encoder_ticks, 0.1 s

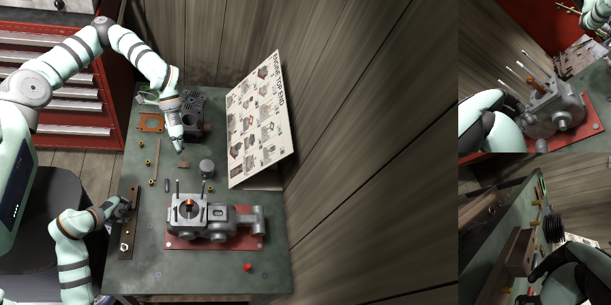R joints 46 31 -68 141 33 -98 43, 337 18 832, 53 -3 -84, 25 96 12, 11, tips 13 23 104, 13 56 105, 5 36 63. L joints 60 79 -38 118 123 -59 -4, 473 169 981, 8 -20 -98, -37 91 -21, 12, tips 14 -22 90, 15 -57 91, 5 -37 62. Torso joints 189. Base. Camera 512 -331 1797, 12 51 -85, 99 -2 13
2571,2402,1269,3651,2423,931,2532,11,13,23,104,13,56,105,5,36,63,2732,2947,1614,3390,3446,1371,1998,12,14,-22,90,15,-57,91,5,-37,62,189,0,0,2048

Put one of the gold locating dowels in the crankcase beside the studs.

2571,2408,1270,3652,2423,936,2530,11,13,23,104,13,56,105,5,36,63,2736,2944,1612,3390,3443,1370,2002,13,14,-22,91,14,-57,91,5,-37,62,189,0,0,2048
